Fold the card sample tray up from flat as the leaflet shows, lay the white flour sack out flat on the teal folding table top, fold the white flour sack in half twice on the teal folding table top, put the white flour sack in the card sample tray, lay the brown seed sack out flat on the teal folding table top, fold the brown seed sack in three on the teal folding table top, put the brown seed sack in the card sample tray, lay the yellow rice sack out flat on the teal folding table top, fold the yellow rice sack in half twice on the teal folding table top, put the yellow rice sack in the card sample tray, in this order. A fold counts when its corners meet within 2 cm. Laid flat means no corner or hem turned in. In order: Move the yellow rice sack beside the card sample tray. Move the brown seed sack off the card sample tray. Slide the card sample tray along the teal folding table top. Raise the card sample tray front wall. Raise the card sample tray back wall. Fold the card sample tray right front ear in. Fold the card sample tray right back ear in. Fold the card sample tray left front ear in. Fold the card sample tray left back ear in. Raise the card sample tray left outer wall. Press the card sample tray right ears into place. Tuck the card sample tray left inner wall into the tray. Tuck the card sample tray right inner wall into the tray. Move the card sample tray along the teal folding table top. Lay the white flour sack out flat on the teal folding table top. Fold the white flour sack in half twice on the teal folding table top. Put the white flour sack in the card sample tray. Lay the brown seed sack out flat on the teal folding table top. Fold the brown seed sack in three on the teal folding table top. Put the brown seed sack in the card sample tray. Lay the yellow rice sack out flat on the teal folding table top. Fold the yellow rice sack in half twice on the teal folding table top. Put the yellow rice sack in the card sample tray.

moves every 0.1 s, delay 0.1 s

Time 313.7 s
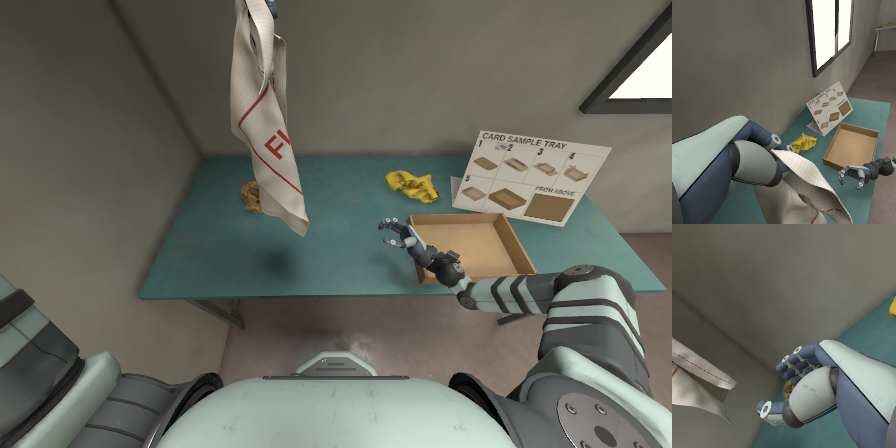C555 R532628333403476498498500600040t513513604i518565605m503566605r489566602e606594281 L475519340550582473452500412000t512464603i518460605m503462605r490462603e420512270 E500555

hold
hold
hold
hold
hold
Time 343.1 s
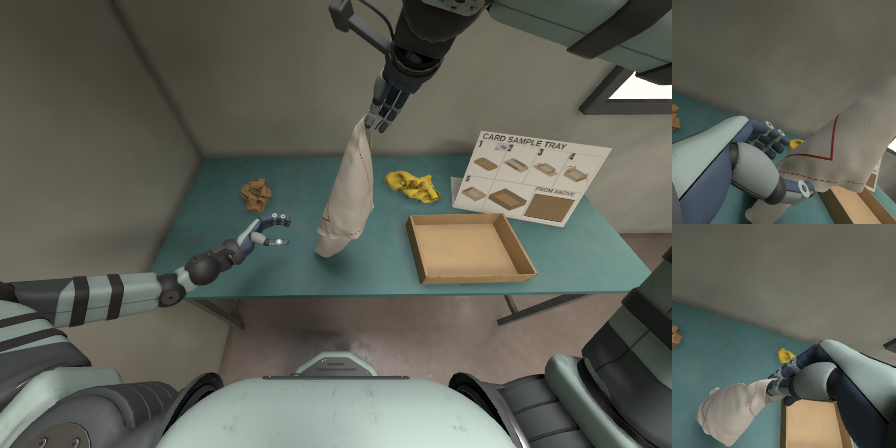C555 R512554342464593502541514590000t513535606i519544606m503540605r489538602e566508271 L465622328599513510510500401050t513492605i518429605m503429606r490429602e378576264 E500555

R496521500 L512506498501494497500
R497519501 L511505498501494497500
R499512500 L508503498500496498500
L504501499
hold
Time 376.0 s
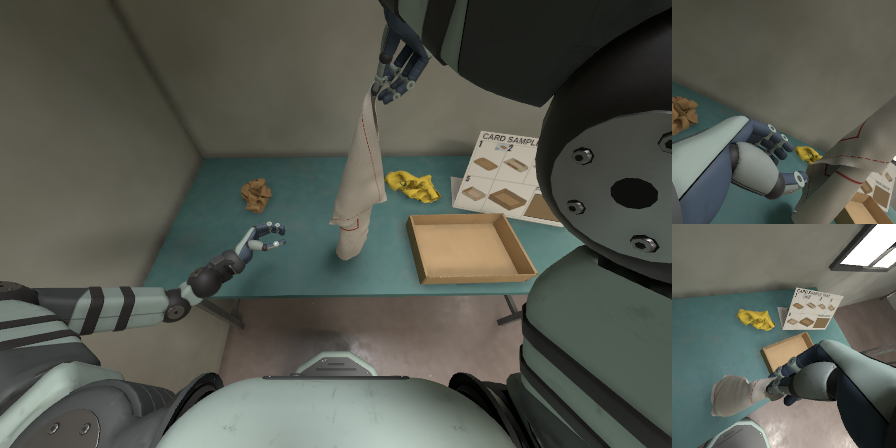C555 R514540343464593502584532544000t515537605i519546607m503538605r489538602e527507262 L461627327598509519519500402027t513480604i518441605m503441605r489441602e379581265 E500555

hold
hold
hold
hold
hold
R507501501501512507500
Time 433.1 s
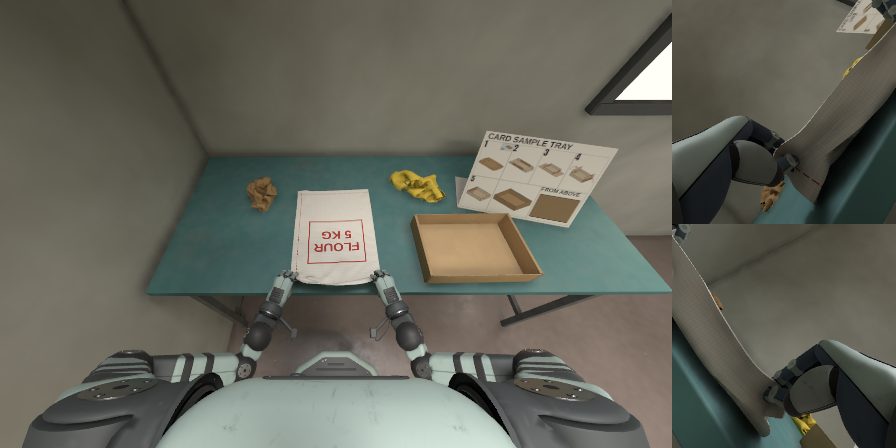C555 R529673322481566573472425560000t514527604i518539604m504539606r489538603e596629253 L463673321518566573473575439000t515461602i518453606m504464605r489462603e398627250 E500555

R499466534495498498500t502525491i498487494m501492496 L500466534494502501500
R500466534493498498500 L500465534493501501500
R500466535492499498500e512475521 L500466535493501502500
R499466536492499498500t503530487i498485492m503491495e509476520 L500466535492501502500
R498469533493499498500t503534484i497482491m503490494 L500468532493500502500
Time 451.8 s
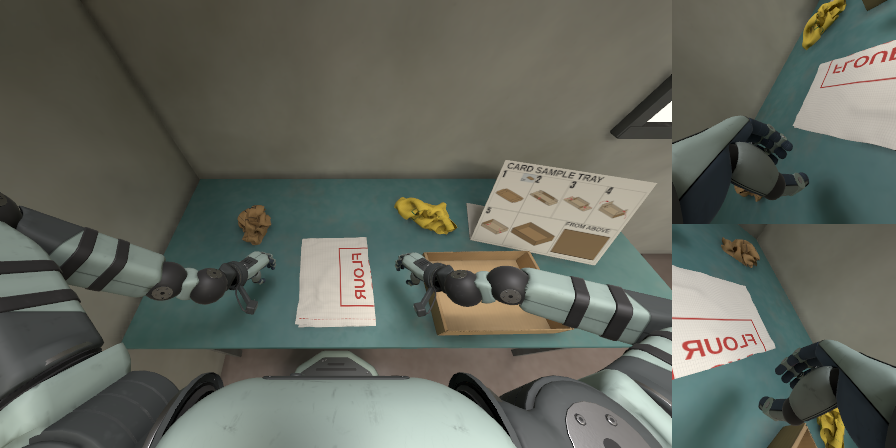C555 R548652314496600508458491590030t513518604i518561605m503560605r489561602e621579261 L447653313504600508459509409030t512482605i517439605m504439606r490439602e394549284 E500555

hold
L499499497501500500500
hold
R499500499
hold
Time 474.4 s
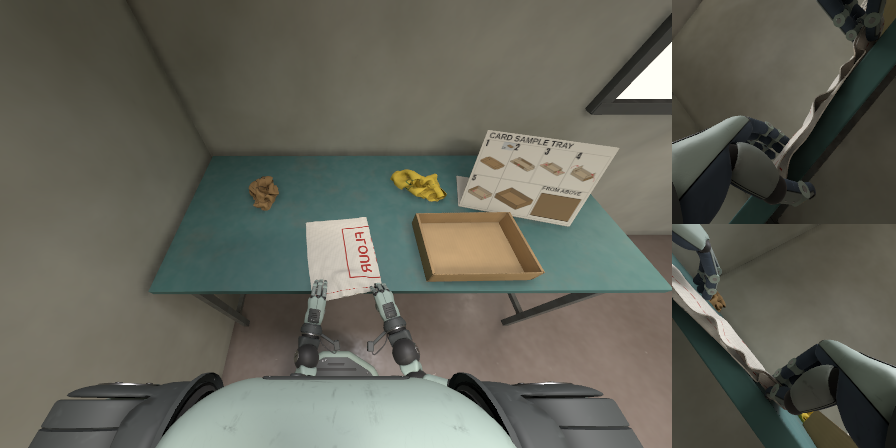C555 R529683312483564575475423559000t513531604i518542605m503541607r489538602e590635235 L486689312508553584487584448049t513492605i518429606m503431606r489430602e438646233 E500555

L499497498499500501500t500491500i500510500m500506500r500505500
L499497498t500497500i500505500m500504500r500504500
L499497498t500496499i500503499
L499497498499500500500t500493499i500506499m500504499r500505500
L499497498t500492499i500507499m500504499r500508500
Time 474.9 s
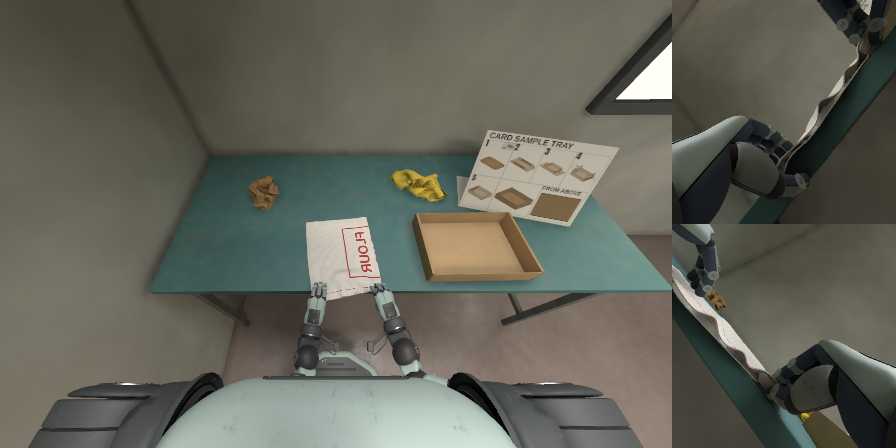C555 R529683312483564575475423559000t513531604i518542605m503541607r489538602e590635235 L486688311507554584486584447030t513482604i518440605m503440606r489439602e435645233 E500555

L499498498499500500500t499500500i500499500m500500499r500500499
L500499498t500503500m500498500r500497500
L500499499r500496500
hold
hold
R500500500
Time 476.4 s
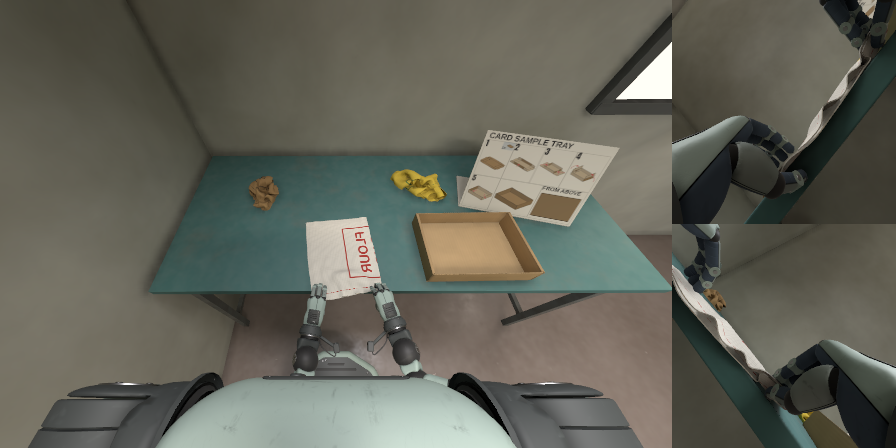C555 R529683312483564575475423559000t513531604i518542605m503541607r489538602e590635235 L486687310507558581485581444021t513478604i518444605m503444605r489445602e432645233 E500555

L499497498t500497500i500504500m500505500r500506500
L500497498498500500500t500497500i500505500m500505500r500506500
L500498497497500500500t500497500i500505500m500505500r500506500
L499498497497500501500t500497500i500505500m500505500r500506500
L499498498498500501500t500496500i500505500m500505500r500506500
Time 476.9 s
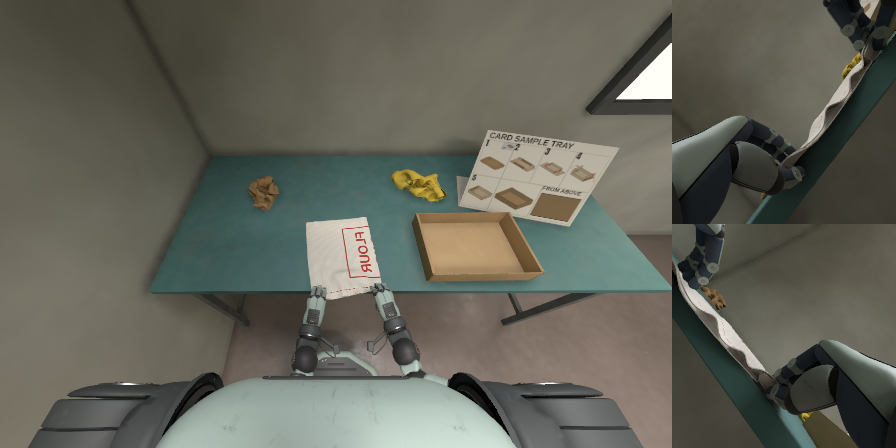C555 R529683312483564575475423559000t513531604i518542605m503541607r489538602e590635235 L486686309506562578485578440011t513474604i518450605m503452605r489453603e429644232 E500555

Li500505500m500505500r500506500
L500498500t499496500i500505500m500505500r500505499
Lt499495500i500507499m500506499
L499499499t500494500i500507498m500506499
L499500499499500500500t500495499i500505498m500504498
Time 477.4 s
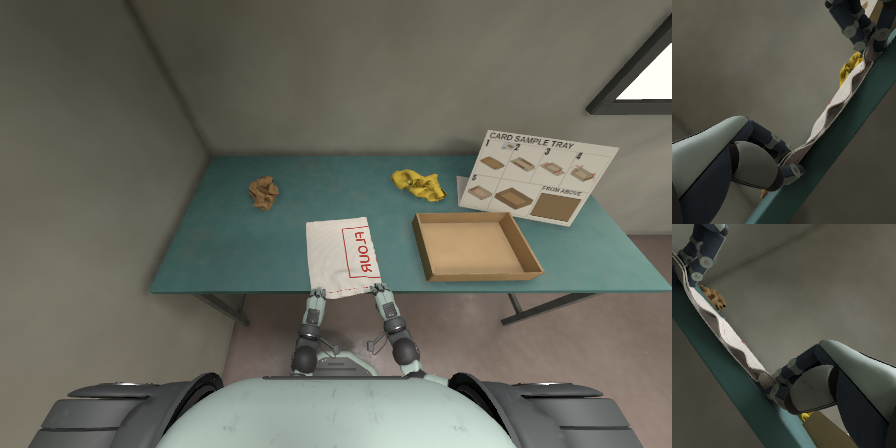C555 R529683312483564575475423559000t513531604i518542605m503541607r489538602e590635235 L486685309505563577484577438004t513472605i518455606m503457607r489461602e428644232 E500555

Lt502479492i498513495m501508496
Lt504463481i497522489m502513493
Lt507456470i497529483m502517490
hold
hold
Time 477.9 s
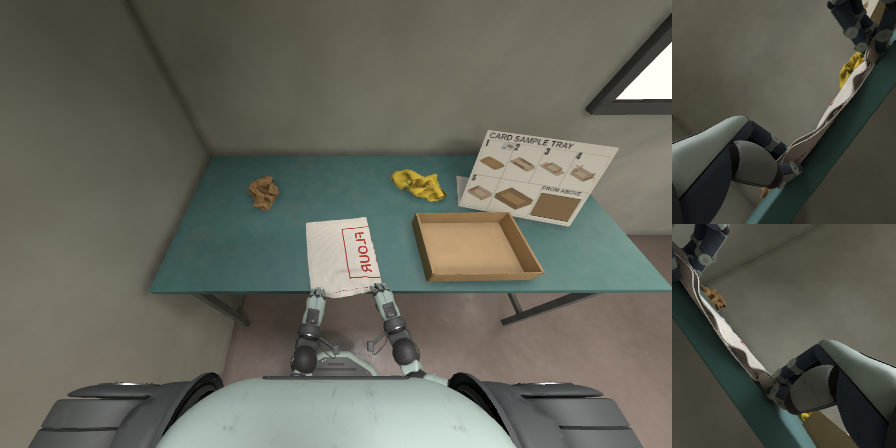C555 R529683312483564575475423559000t513531604i518542605m503541607r489538602e590635235 L486684309505563577484577438000t513470605i517457606m503458606r489462602e427644233 E500555

R498484514498498500500 L497486514497505500500
R497468528495496500500 L494470528494511500500t506457471
R495463535494495500500 L492463535494513499500e455481531
R495465536493495500500 L493464535493512499500e461478530
R495467538488498499500 L494465537488507500500e471479533
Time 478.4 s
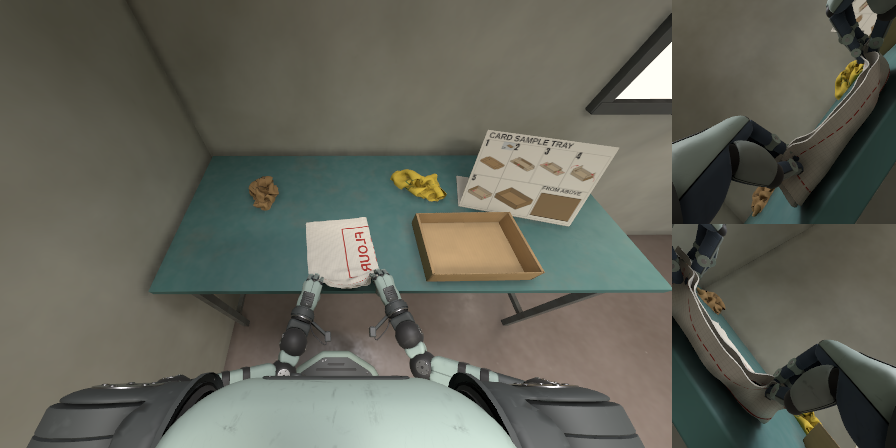C555 R528673322480568570473427563000t513530604i518542605m503541607r489538602e596630242 L484674318515568571477573435000t514469605i518456606m504460606r489462602e414639241 E500555

R494470540482500498500 L495469539482501502500e482481535
R494477542479501497500e502486539 L495476541479498503500e490481538
R494484544479502496500 L495483542479498503500e493479541
R495494540480502497500e493483546 L494493539480498502500e494476540
R496501535481502499500e491479546 L494501535482498500500e499476538
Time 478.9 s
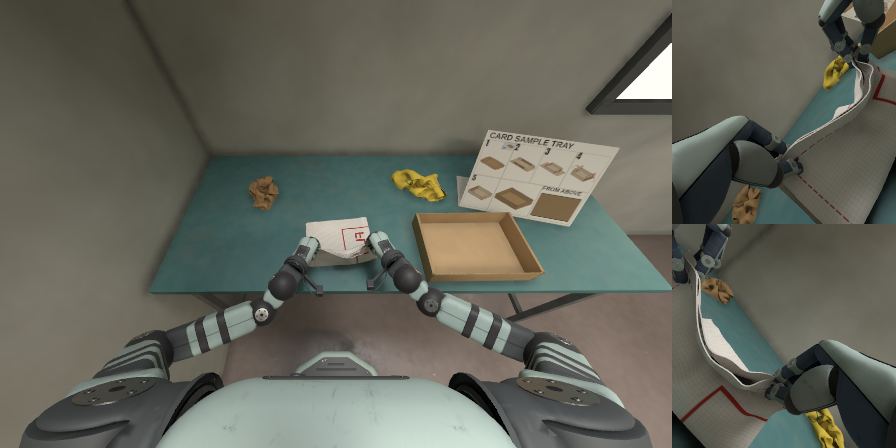C555 R525660345484588545471452583000t513530604i518542605m503541607r489538602e599623262 L481661340515588546473548417000t514469605i518456606m504460606r489462602e404628261 E500555

R496506534481502500500e483482545 L494506533481498500500e507479538
R497511537479502500500 L494511535479498500500e519481541
R496516539478502500500e460486547 L493515538478498499500e529483541
R496519535480502500500e459483543 L495518534480497499500e532483538
R497519530484503500500 L496520527483497500500e532484532
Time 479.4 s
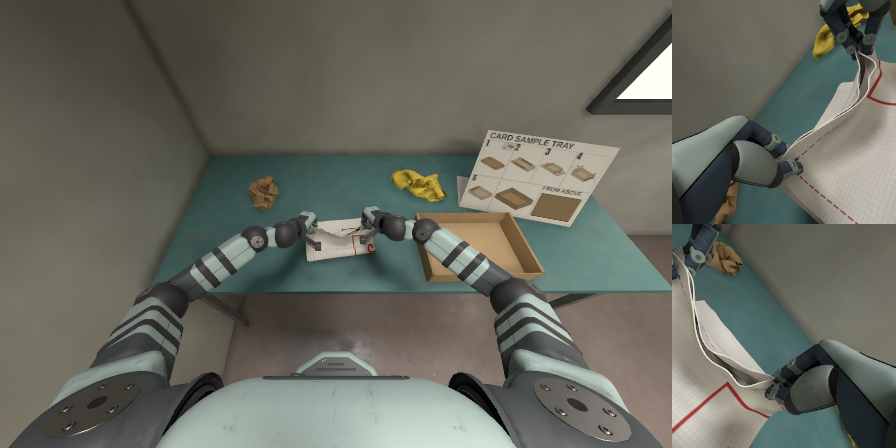C555 R523665365486598511476486596000t513530604i518542605m503541607r489538602e586614286 L476666359514598511478514404000t514468605i518456606m503459606r489462602e411617282 E500555

R497519523487504500500 L496520521487497500500
R498519518490504500500 L497519516490496500500
R499518514493504500500 L497518514492496500500
R499517514494504499500 L498516513494496500500
R500513510495503499500 L498512510496497501500
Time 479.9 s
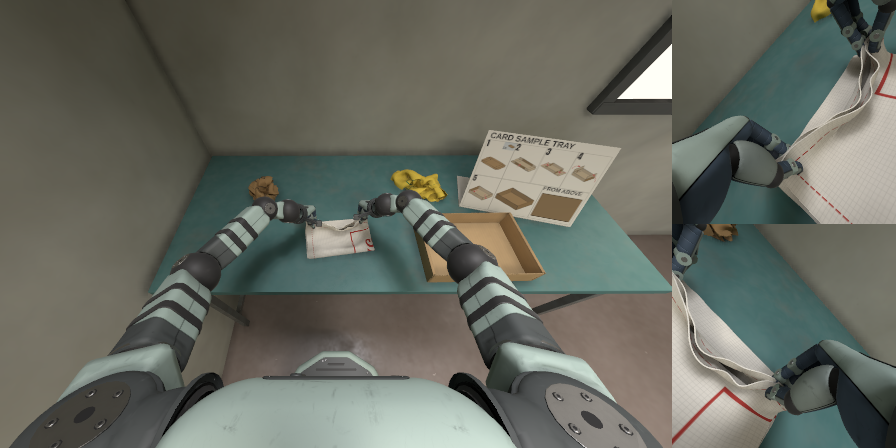C555 R522676377484598488482509598000t513531604i518542605m503541607r489538602e566607299 L474677370515598488485490402000t514468604i518456606m503459606r489462602e426611294 E500555

R500505503 L498506504498499501500i496530482
hold
L501499497500500500500
R501499497
hold
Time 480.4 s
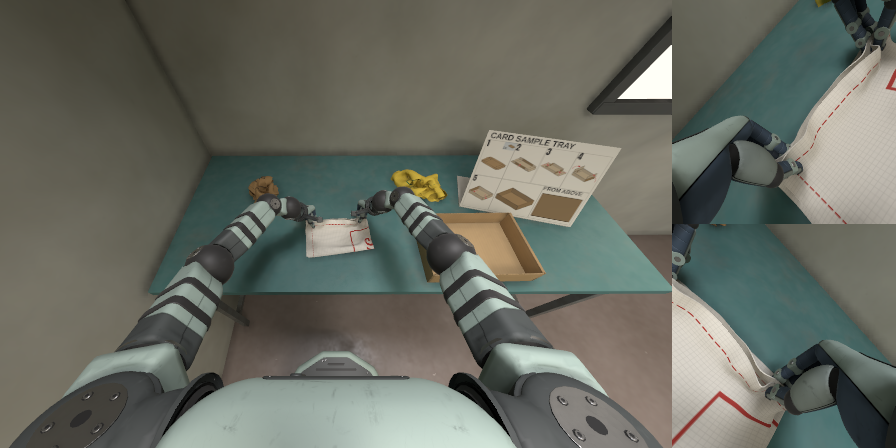C555 R521679379485598484485513598000t513531604i518542605m503541607r489538602e556604302 L474680373515598484487486402000t514468604i518456606m503459606r489462602e432609297 E500555

hold
hold
L500498498
R501498496 L500497497
hold
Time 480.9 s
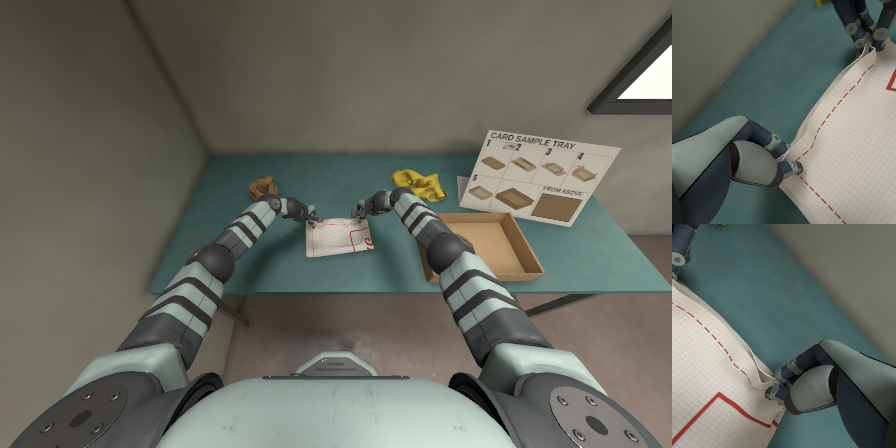C555 R521679379485598484485513598000t513530604i518542605m503541607r489538602e556604302 L474680373515598484487486402000t514468604i518456606m503459606r489462602e432609297 E500555

hold
L500499498
hold
R500498497i495473483m503483489
Rt504532482i497482490m502492493r499506501 Lt504468482i498520490m501507495r499494502
Rt501507496i499505499m500513500r499515501 L500498498t500494496i500496500m499488500r499482502
Rt500484500i500523500m500522498r499524501 Lt499518500i500481500m499478500r500473501
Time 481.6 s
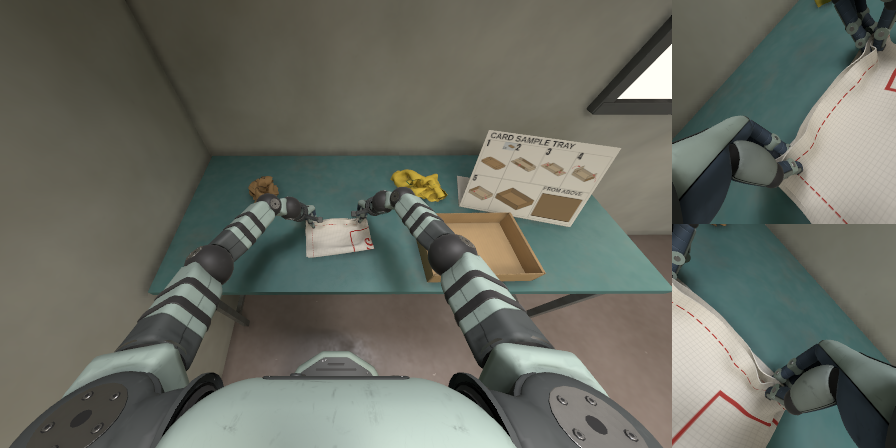C555 R522679379485598484485513598000t513531604i518542605m504542607r489539603e557604302 L474680372515598484487486402000t514468604i518456606m504459606r489461602e432609296 E500555

Rt499477501i499528500m498525499r500521500 Lt499524500i500477499m498475499r500479499
Rt499476501i499522499m499516498r501512499 Lt499524501i500479498r502490499
Rt500489500i500508499m499507499r501508499 Lt500511500i500490499m500492499r501494499
Rt500497500m500501500r501505499 Lt500503500i500498500
hold
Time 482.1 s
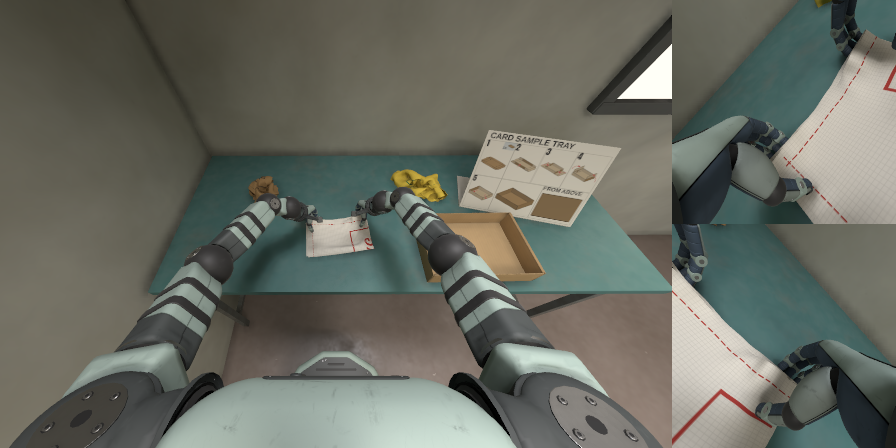C555 R522679379485598484485514598046t513510604i517569605m503568605r489565603e557604302 L474679372515598484487486402046t513490604i518431605m503432605r489435603e431609296 E500555

Lt500499500
Rt500501500
R500498497
R500497497 L500498498
hold
hold
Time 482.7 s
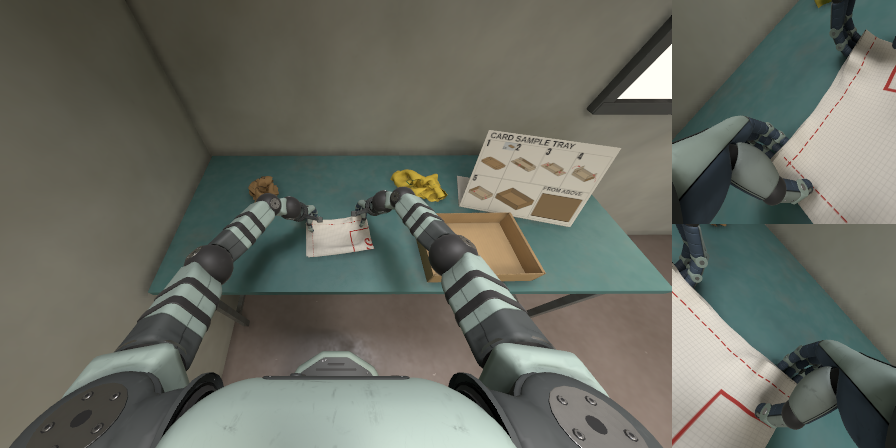C555 R522679379485598484485513598045t512510604i518569605m504568605r490568602e557604302 L474679372515598484487486402045t513489604i518432606m503431605r489432602e431609296 E500555

R500498498 L500498499
R501497498 L499497499
R508491498 L492492498
R518485497 L483486498
R522481497 L479481498
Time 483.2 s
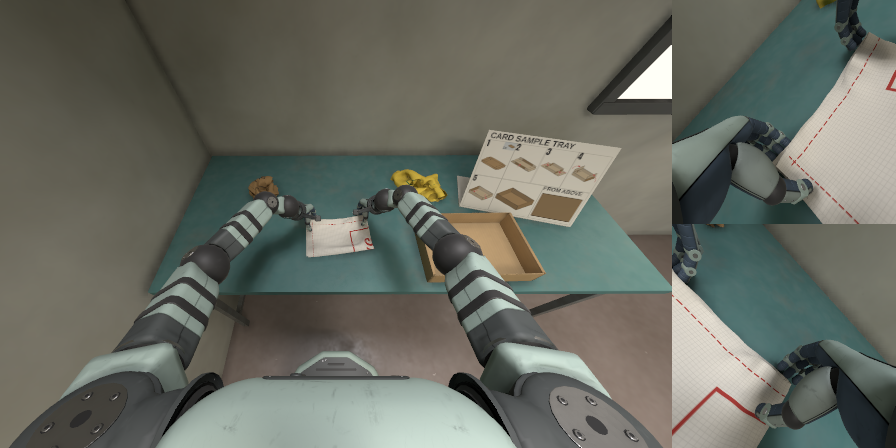C555 R524676379485598484485513598045t512511604i518569605m504568605r490568602e559604301 L471677372515598484487486402045t513489604i518432606m503431605r489432602e430609296 E500555

R522479497 L479478499
R520472498 L479472498
R519465496e519490499 L480466496500501500500
R519464486503496501500e533495490 L481464487504504499500e468486493
R518470474507492502500e547499480 L483468475507508498500e456490482
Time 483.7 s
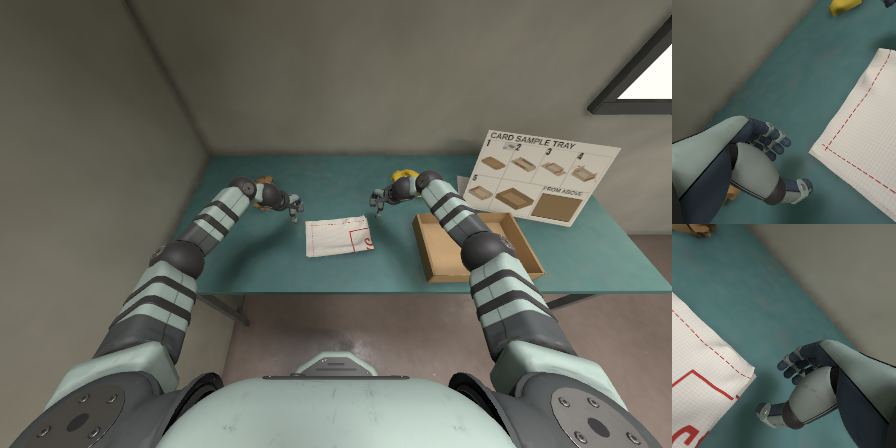C555 R535662378485598485484513598045t512511604i518569605m504568605r490568602e572600300 L460662371515598485486487402045t513489604i518432606m503431605r489432602e419604295 E500555

R517474463510489503500e555500469 L484474463510511497500
R515477456512486504500e555497463 L485477457512513496500e450495463
R514479453512485505500e551495458 L485478455512515496500e451489458
R513480456512486505500e543492458 L486481456512514496500
R508487472508491503500 L491488472508509497500
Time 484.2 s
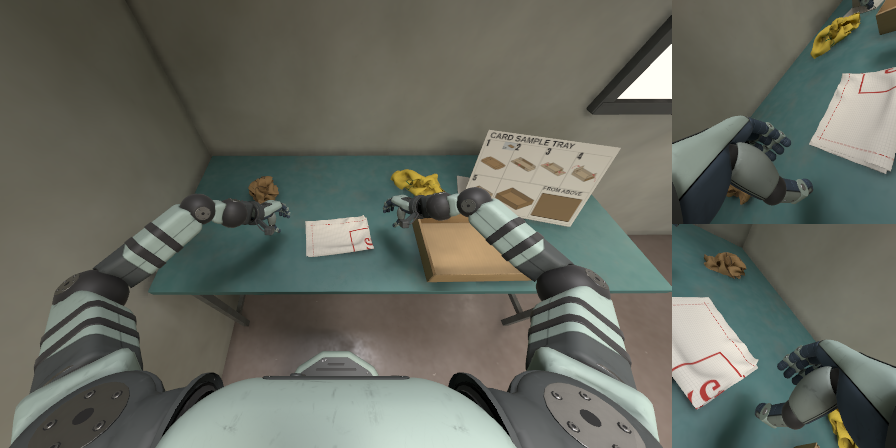C555 R544648359480598502462491592045t512511604i518569605m504568605r490568602e602599283 L452649352519598502464509407045t513489604i518432606m503431605r489432602e392599278 E500555

R503496489 L497495490
L500500501500501499500
hold
R500499500500499500500
R500498497
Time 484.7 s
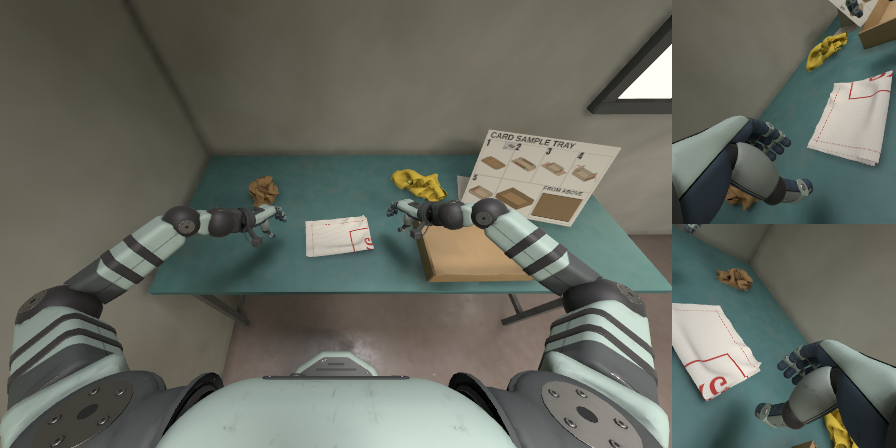C555 R546646354478597505458486589045t512511604i518569605m504568605r490568602e609597275 L450647347522598505459514410045t513489604i518432606m503431605r489432602e385597269 E500555

hold
R498501498t500502500i500498500m500498500r500499500 L502500498t500498500i500501500m500501500r500502500
R490511500498501497500t500501500i500499500m500499500r500497500 L512511500498499503500t500499500r500503500
R481523500495502493500t501510499i499495500m500497499 L524524500495499507500t500490499i500505499m500503499
R477529500494502492500t500501500i500499500m500499500r500499500 L530530500494499509500t500499500i500501500m500501500r500501500
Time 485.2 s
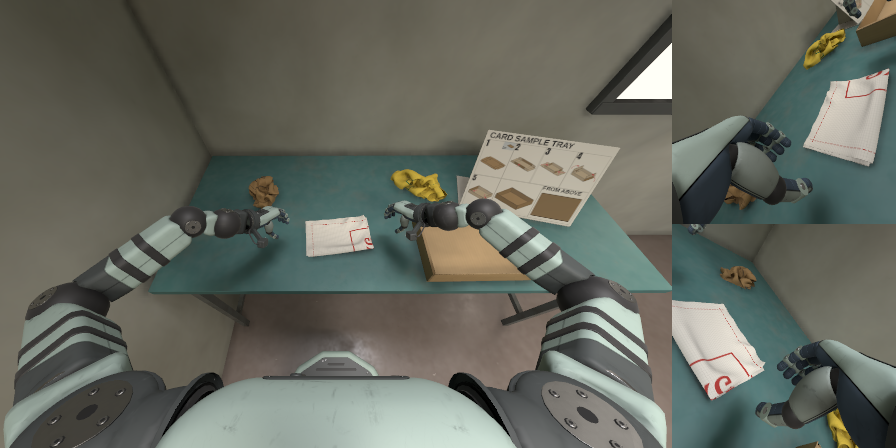C555 R543650354481598503457489590043t513512604i518567605m504567605r490567602e607598278 L454650348518598503459511409043t513488604i518433605m503432605r489434602e387598272 E500555

R476530499495502491500t500504500i500498500m500498500r500499500 L530530500494498509500t500497500i500502500m500501500r500501500
R476529498495502491500t500498500 L530529498495498508500t500502500m500502500e534516523
R475529497495501492500t500499500e468514519 L531528498495498508500t500501500i500501500m500502500e537516521
R475529497494501492500e466514518 L530530498494498509500e540514521
R477529498495502492500e465512517 L529529499495499509500e540512519
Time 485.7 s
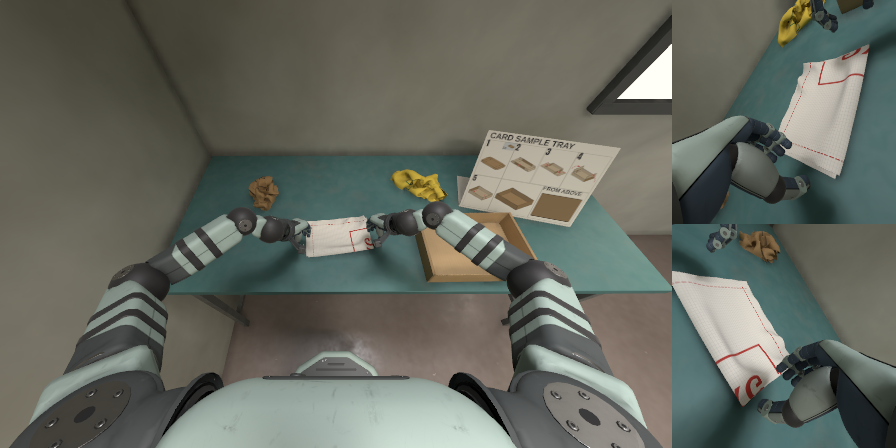C555 R530667353497600492460506591037t513515604i518565605m504565605r490565602e593604288 L470668347503600492462494408038t513485604i518435605m503435605r489435602e403607285 E500555

R483526500497501494500e473509512 L521526499497499506500
R490523499498501496500e482508506 L512523499498499503500
R496520498e488508502 L505520498
R499517496e494507498 L501517497
R500510486e505507492 L500511487501500500500
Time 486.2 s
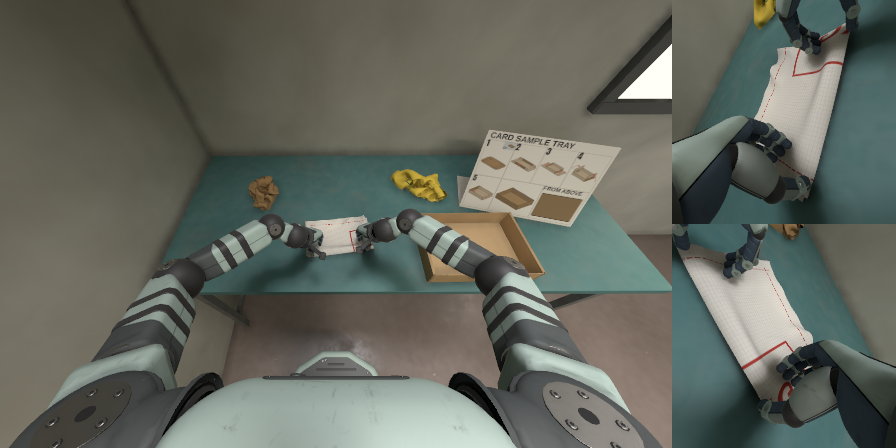C555 R524680352505599487462514592038t513514604i518565605m504565605r490565602e581609292 L477681347495599487464486408038t513486604i518435605m503435605r489435602e417612290 E500555

R500504472502500501500 L500504476502500500500
R501500465 L499501469502500499500
R501499463502500501500 L498501467
R501500464e517505483 L498501468501500499500
R501500465501500501500e516505482 L498501469501500499500
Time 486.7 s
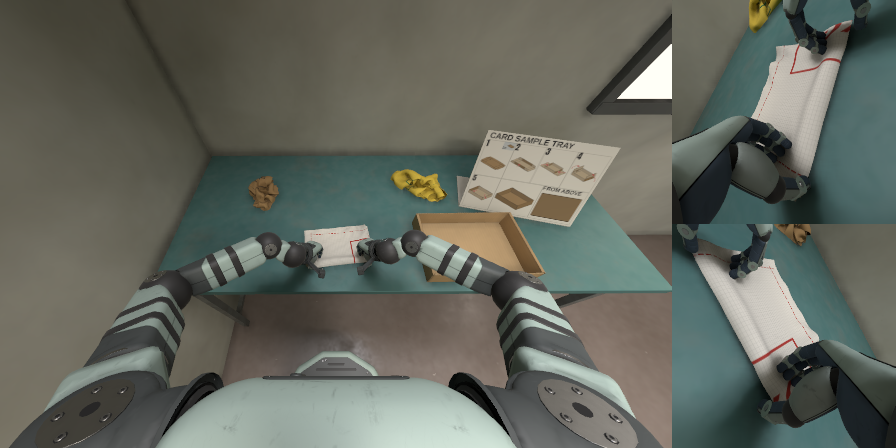C555 R524682338504599490462511592038t513514604i518565605m504565605r490565602e589612286 L478683334496599490464489407038t513486604i518435605m503435605r489435602e411614285 E500555

R500500465501500501500e515504483 L498501468501500499500
R501500465502500501500e514502483 L499501468501500500500
R501500465502500501500e514502483 L499501468502500500500m501500501
R501500467502500501500e513501483 L499501470502500499500
R499501477506500502500 L499502479506500497500
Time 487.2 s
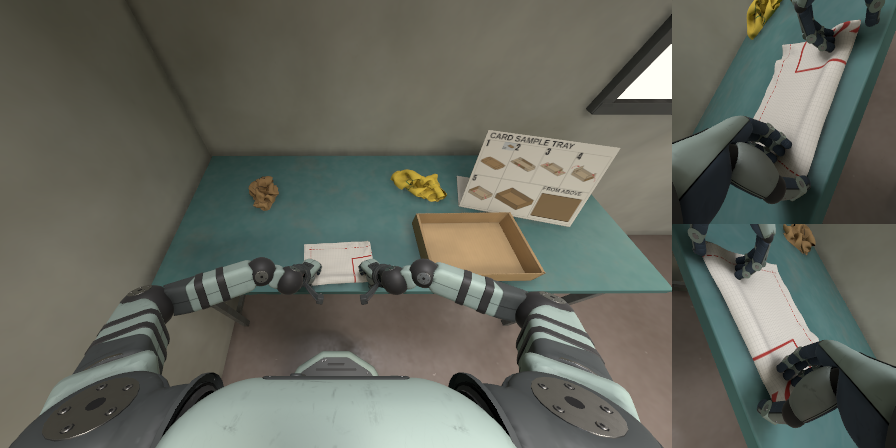C555 R525683319503600493462507592038t513514604i518565605m504565605r490565602e597614276 L478683318497600494464493407038t513486604i518435605m503435605r489435602e404616277 E500555

R499502489510500504500 L499504490510500496500m500501500e487500487
R500503495512500505500 L498504494512500496500
R500503497513501505500e503509483 L498505495513499496500
R501503498515501505500 L498505496514499496500e503510491
R502503498516501505500 L497506495515499496500e507515489
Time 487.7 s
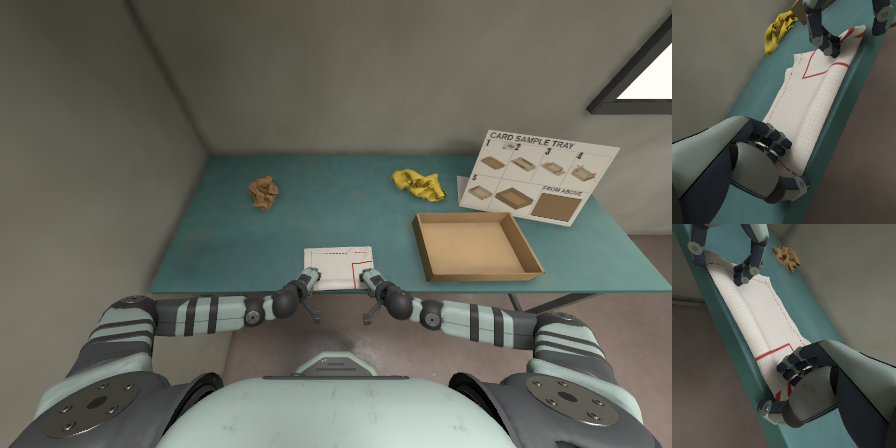C555 R524684315495599513462486591038t513514604i518565605m504565605r490565602e603616267 L478684315504599514464515408038t513486604i518436605m504435605r489435602e399616272 E500555

R502504498517502505500 L497506495517499495500m500502500e511518488
R501506497520502506500 L497507496520499495500e514522485
R501505497520501505500 L497507496519499495500
R501502498512501503500 L498504497511499497500
L499502498504500499500m499503500
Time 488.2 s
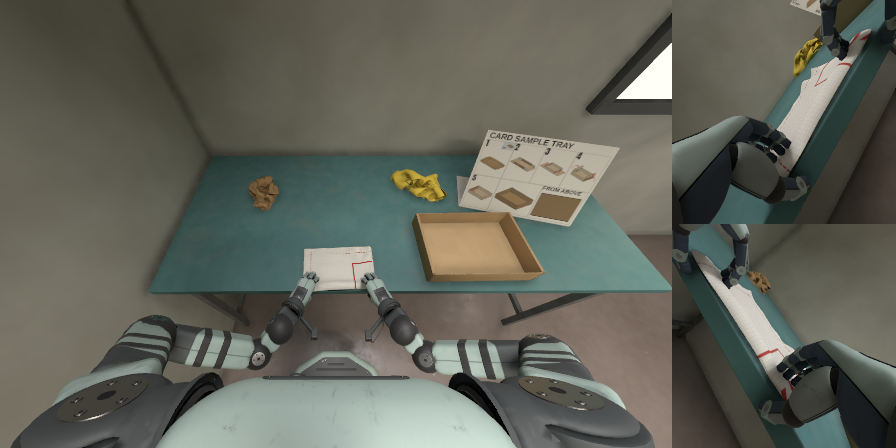C555 R525686315487589544465454582038t513514604i518565605m504565605r490565602e598625259 L477686314512589544468546417039t513486604i518435605m504434606r489435602e404626265 E500555

Lm499504500
hold
L499501499
hold
R499500501 Lt500500501m500504499
hold
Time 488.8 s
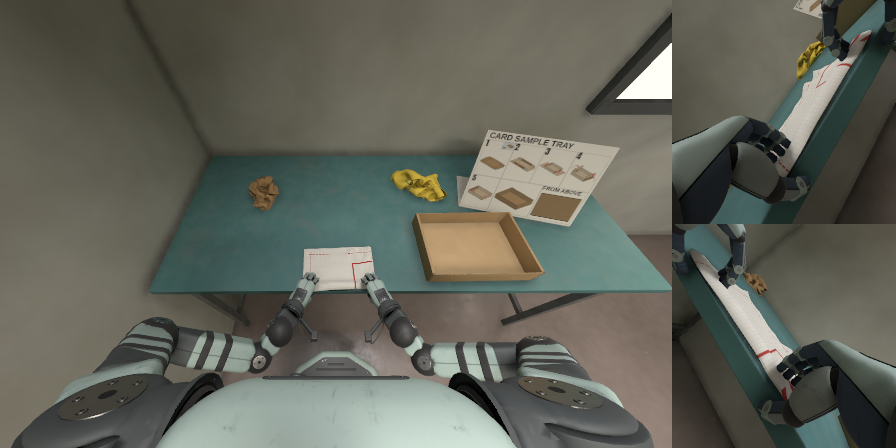C555 R525686315486588545466453581038t513514604i518565605m504565605r490565602e598626258 L478686314513588546468547418039t513486604i518435605m503435606r489435602e405627264 E500555

hold
hold
R500500498505501501500t500501500i500498500m500498500r500498500 L499502497504499500500i500503500m500502500r500503500
R499501496510502501500t500504500i500496500m500495500r500495500 L499503495509498499500i500505500m500501500r500505500
R499502494511502502500r500495500 L500503494512498498500i500505500r500505500
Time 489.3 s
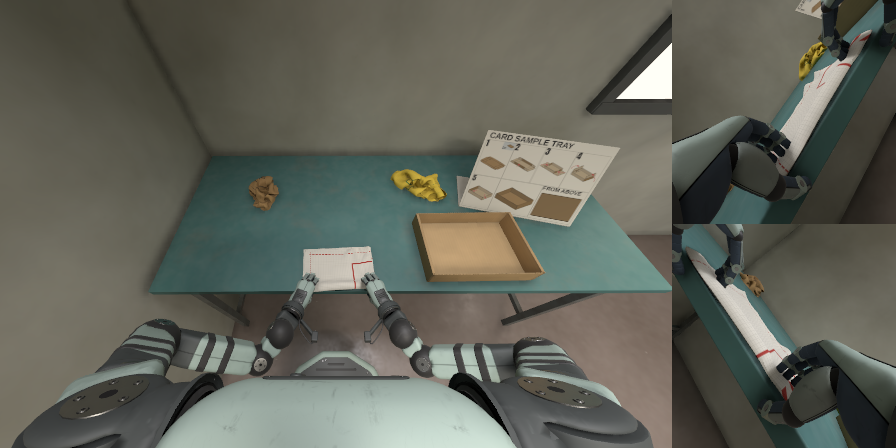C555 R525686315486586550467448579036t513515604i518564605m504564605r490564602e597627257 L477687314513586550469551420039t513486605i518436605m503435606r489437602e406628264 E500555

R499501494511502502500t500504500i500496500m500495500r500495500 L500502494512498498500i500506500r500504500e512515483
R500502495512502502500t500503500i500496500 L500502495511498498500t500494499i500503499m500502499r500503500e511515479
R500502495512502502500i500499500m500499500r500497500 L500502495511498498500t501480495i500510497m500506498e512514478
R499502495512502502500t501516496i500492498m500495498r500496500 L500502495512498498500t500497500i500504500m500503500r500501500e514513478
R499502495511502502500t500501500i500498500m500499500r499500500e484512486 L500502495512498498500m500504501e514512480
